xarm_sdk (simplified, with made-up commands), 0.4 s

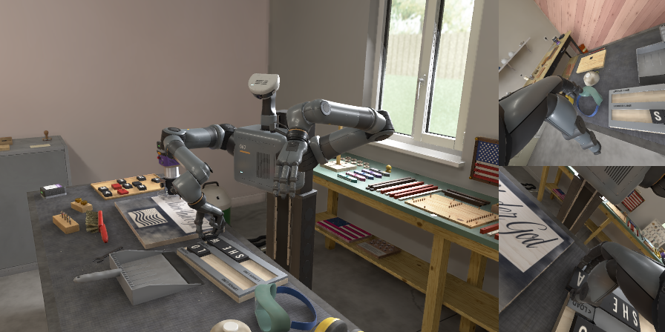R 449 86 45, 5 -1 -100, -99 14 -5, 42, tips 17 17 123, 26 75 124, 6 76 124, -14 43 56. L 427 412 288, 0 0 -100, -90 -43 -1, 96, tips 17 13 122, 29 -106 123, 6 -107 125, -18 -107 121. Base. Camera 1333 1165 674, -68 -68 -27, -71 71 1
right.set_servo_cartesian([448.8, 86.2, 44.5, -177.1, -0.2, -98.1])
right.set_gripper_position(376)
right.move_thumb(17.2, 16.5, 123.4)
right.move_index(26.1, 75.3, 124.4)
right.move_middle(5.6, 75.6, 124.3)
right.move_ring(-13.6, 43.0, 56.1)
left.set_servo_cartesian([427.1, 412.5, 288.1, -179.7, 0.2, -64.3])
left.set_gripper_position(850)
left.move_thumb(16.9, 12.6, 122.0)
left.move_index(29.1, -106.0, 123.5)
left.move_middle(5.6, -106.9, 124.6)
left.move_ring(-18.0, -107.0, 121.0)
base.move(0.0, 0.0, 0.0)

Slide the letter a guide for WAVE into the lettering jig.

right.set_servo_cartesian([445.0, 92.2, 40.4, -177.1, -0.2, -98.1])
right.set_gripper_position(246)
right.move_thumb(17.8, 30.2, 121.5)
right.move_index(25.1, 68.5, 123.4)
right.move_middle(5.6, 69.9, 122.8)
right.move_ring(-13.4, 43.1, 56.1)
left.set_servo_cartesian([427.1, 412.8, 288.0, -179.7, 0.2, -64.3])
base.move(-0.1, 0.0, 0.0)
